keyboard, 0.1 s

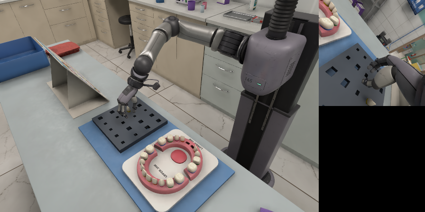R -150 559 639, 0 100 -1, -79 0 -61, 26, tips 12 20 105, 20 59 106, 6 58 105, -9 34 56. Base. Camera 645, -3 64 77, 100 5 0

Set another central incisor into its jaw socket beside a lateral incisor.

> a3 f9 w15
